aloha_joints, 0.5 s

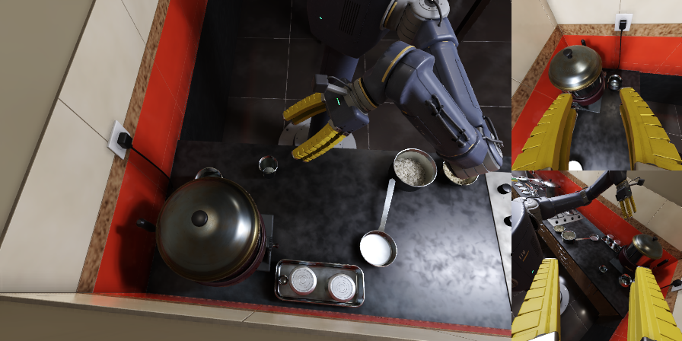R joints 12 115 30 127 -29 60 -61, 320 -211 649, 24 84 -50, 97 -18 17, 110. L joints 89 47 -43 107 -130 108 -16, 626 225 560, 60 -46 -66, -63 -78 -3, 75. Camera 892 401 1157, -24 -29 -93, -66 75 -7
[1.555, 0.814, -0.758, 1.875, -2.266, 1.878, -0.271, 0.68, 0.212, 2.004, 0.522, 2.212, -0.515, 1.049, -1.065, 1.00]

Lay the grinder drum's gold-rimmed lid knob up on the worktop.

[1.620, 0.610, -0.922, 1.513, -2.451, 1.851, -0.262, 0.67, 0.212, 2.003, 0.522, 2.212, -0.514, 1.049, -1.065, 1.00]
